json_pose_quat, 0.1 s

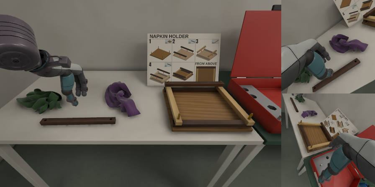R 604 -553 229, 0 0 -100, 77 64 0, 119, tips 21 -12 152, 30 128 154, 6 128 155. L 670 232 133, 0 -1 -100, -100 7 0, 36, tips 21 -30 153, 30 -86 155, 6 -86 154. Base. Head 0 35. Camera 269 0 432, 81 0 -58, 0 -100 0
{"right": {"position": [0.604, -0.553, 0.229], "rotation": [0.001, 0.426, 0.905, 0.002], "gripper": 0.119, "thumb": [0.021, -0.012, 0.152], "index": [0.030, 0.128, 0.154], "middle": [0.006, 0.128, 0.155]}, "left": {"position": [0.670, 0.232, 0.133], "rotation": [0.002, 0.682, -0.732, 0.005], "gripper": 0.036, "thumb": [0.021, -0.030, 0.153], "index": [0.030, -0.086, 0.155], "middle": [0.006, -0.086, 0.154]}, "base": [0.000, 0.000, 0.000], "head": [-0.001, 0.619]}

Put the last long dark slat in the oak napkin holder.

{"right": {"rotation": [0.001, 0.426, 0.905, 0.001], "thumb": [0.021, -0.012, 0.153]}, "left": {"position": [0.661, 0.257, 0.097], "rotation": [0.002, 0.711, -0.704, -0.002], "thumb": [0.022, -0.030, 0.153], "index": [0.030, -0.086, 0.154], "middle": [0.006, -0.087, 0.154]}, "head": [0.001, 0.619]}
